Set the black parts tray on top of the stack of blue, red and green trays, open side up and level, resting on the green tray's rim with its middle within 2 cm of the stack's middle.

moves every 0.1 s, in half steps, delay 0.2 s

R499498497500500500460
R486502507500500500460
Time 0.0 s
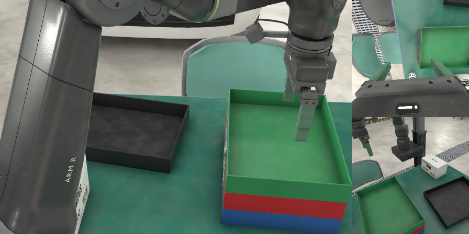C535 R555617417500600500503500600110e482536365

R468510519500500500460
R444516535500502500500
R425522549500502500466
R413526557500504500500
R412528560
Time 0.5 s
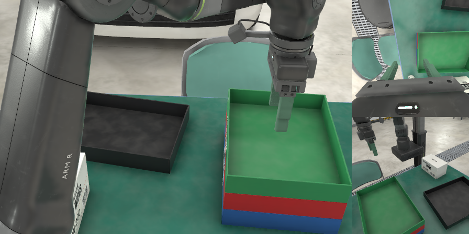C535 R545620424500600499504501600055e477535367

R412528560502504501500
R410528560502504501500
R410528558502504501500
R412528558500504500500
R412528560500506500500
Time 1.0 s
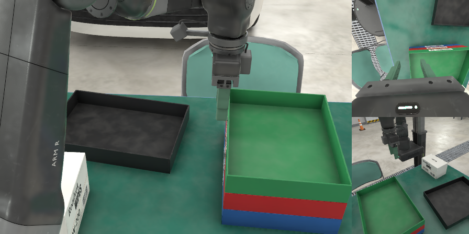C535 R523627439500600500507500600055e470535371

R412528560
R412530558502504501500
R412530560502504501500
R412530558502504501500
R414532559502504501500
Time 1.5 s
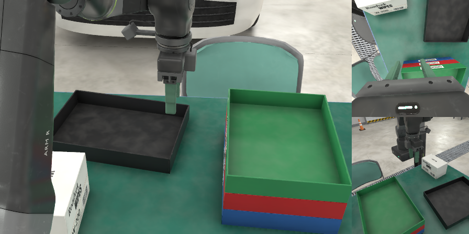C535 R497636457500600499512501599055e461539382

R415536557502504501500
R417540558502506501500
R418544556
R420550555500504500500
R424558551500504500500
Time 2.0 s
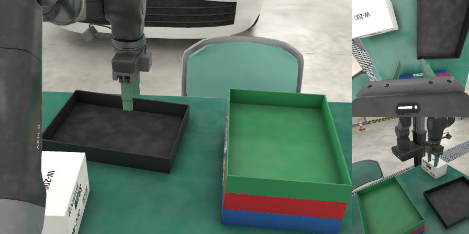C535 R474647474500600500516500599055e452545394

R430566548502504501500
R442576540502504501500
R455586529
R473580517
R491562507
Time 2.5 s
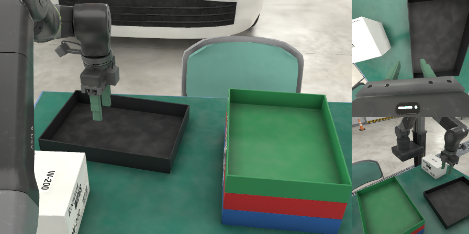C535 R457666486501600499520500598055e444558408

R500536500
R501514498
hold
R501498498
hold
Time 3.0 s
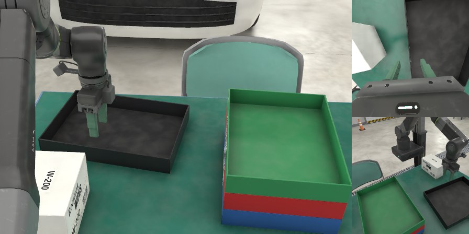C535 R455675487501600500520500598055e443562412

hold
hold
R502496496
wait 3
R502518496500502500472
R500540494
R501564492
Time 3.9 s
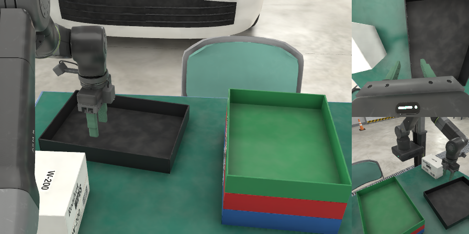C535 R455676487501600500520500598055e443563412

R501576492
R500576494
R499568497
R501552498
R501534498
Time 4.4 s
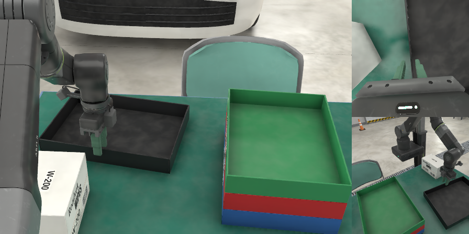C535 R455694485501600500520500598027e443570418

R501514498
R501504498
hold
hold
R501498498500500500473
hold
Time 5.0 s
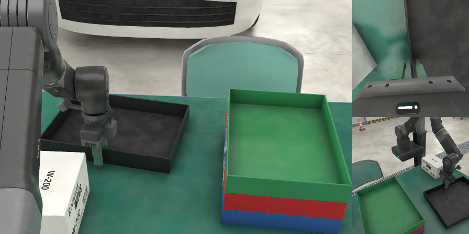C535 R455700485501600500520500598027e443575421

hold
hold
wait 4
R501490498
R501476498
R502456501502500501500
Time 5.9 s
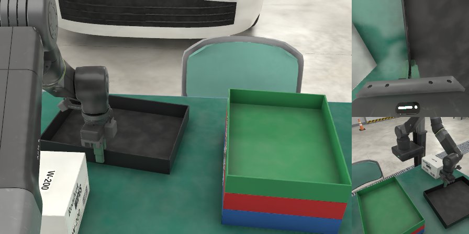C535 R455700485501600500520500598004e443575421

R501438503
R502426501
R500428500
R502440501
R502454501
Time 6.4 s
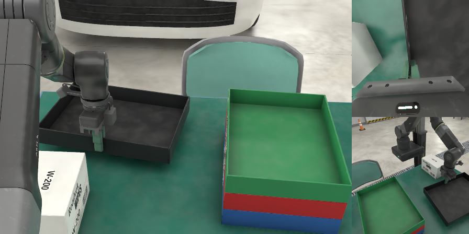C535 R455687485500600498520502598004e443567416

R503470499
hold
R501494498
hold
R500496500505500498500
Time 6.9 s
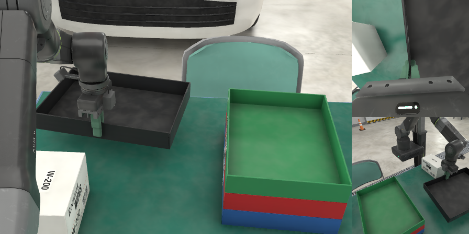C535 R455679485500600498520502598004e443563413

R502496501507500499500
hold
hold
R501474498
R503450499
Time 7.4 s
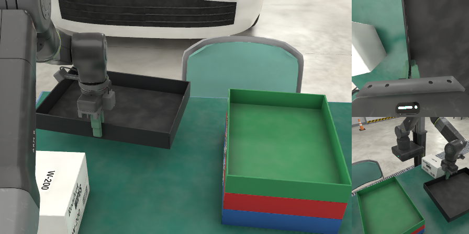C535 R455679485500600500520500598004e443563413

R508424497507506499500
R511412494505514498500
R517416490504526500500
R524430490504534500500
R535448489504536500500
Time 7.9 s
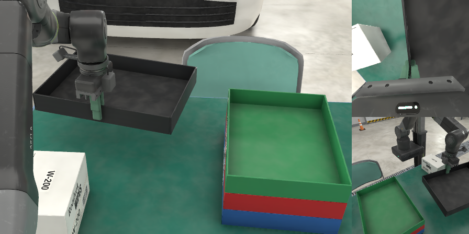C535 R457661484500600500531499595004e444555405

R541460489504534500500
R546474489503536499500
R550484491503536497500
R551490493503536497500
R554492495503536497500
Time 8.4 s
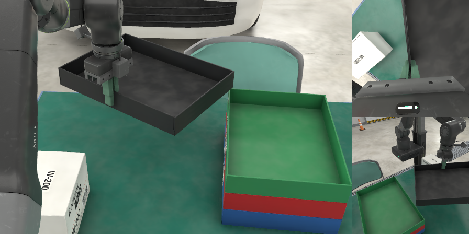C535 R467653482500600500560500580004e449551401

R558496496503536497500
R562498498503534497500
R563496500503534497500
R563496500503536497500
R566496504503536497500
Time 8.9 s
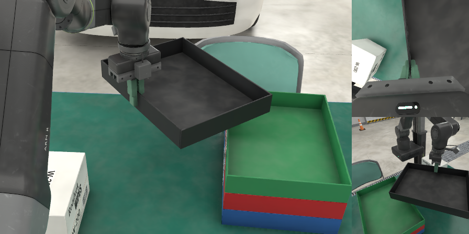C535 R484652481500600501585500552004e457552401

R569496505502536496500
R572496504502536496500
R574496505502536496500
R578494507502536496500
R582496506502534496500
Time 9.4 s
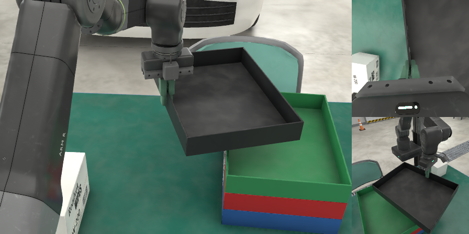C535 R502652482500600501598500519004e466556404

R591498501502532496500
R596500495502528496500
R594504483500518496500
R583510474500508496500
R558516477
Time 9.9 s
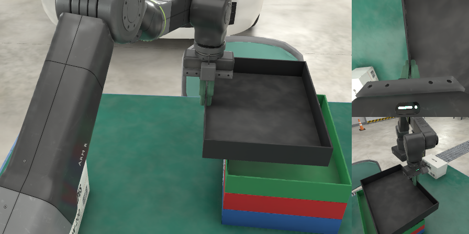C535 R524653483499600501600501492004e476562407

R535516484
R515510491
hold
hold
R498494499498500495500
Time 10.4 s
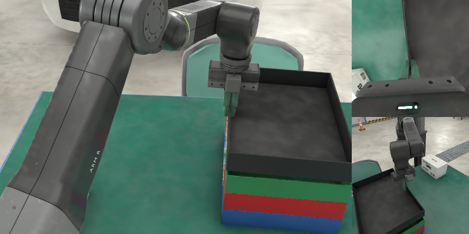C535 R535657479499600501600501491004e484566407

hold
R498496499498500495500
hold
hold
R501494498
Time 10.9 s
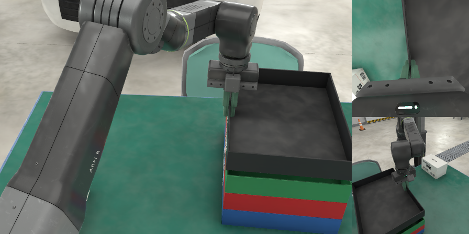C535 R535657479500600500600500490004e484567408

hold
R501498498
R503506503
R504512506498500495500
R505514504
R501512503
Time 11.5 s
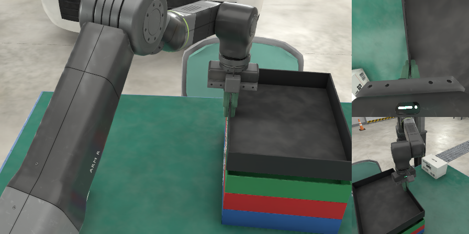C535 R535658479500600500600500490004e484567408

R500512500
R501508498
R501502498
hold
hold
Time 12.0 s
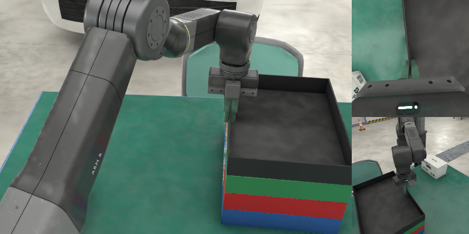C535 R536662480500600499600500490004e485570410

R499502497501500498540
hold
R499502497501500498500
hold
hold
hold
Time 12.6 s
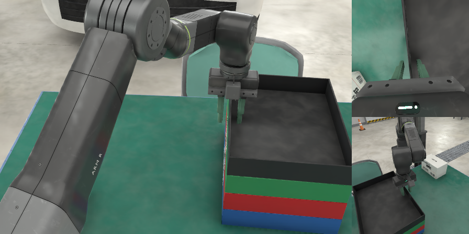C535 R536663480501600500600499490044e485570410

R499488497
R499470497
R501448498
R499428497
R490420493
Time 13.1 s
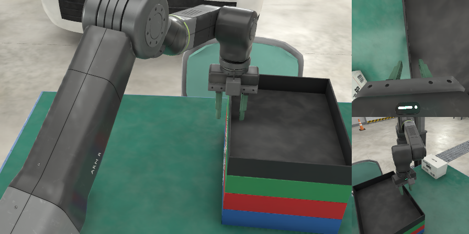C535 R536659480501600500600499490044e485569409

R474418489
R456432481
R442452473
R442470473
R452480480
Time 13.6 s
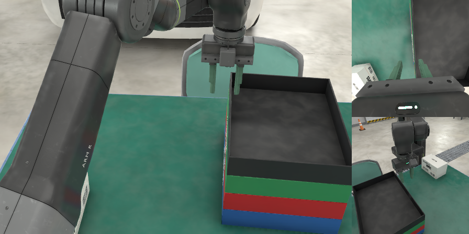C535 R530640478501600500600499490044e480560403

R471490488
hold
hold
R501498498
hold
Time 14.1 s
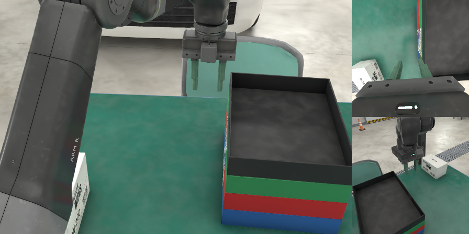C535 R521637474501600500600499490044e474553398

hold
R499498497
R497498497
hold
hold
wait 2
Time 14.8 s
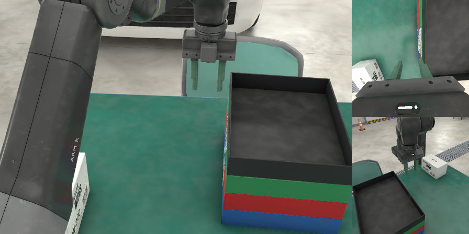C535 R521637474501600500600499490044e474552398

hold
hold
hold
hold
hold
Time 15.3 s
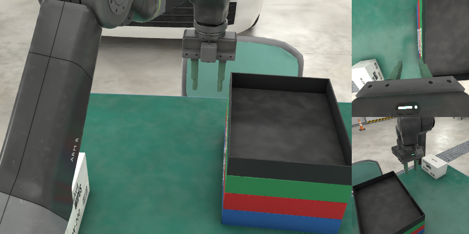C535 R521637474501600500600499490044e474552398

hold
hold
hold
hold
hold
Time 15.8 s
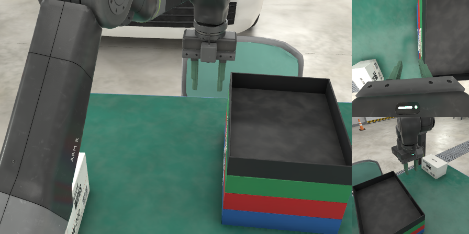C535 R521637474501600500600499490044e474552398

done
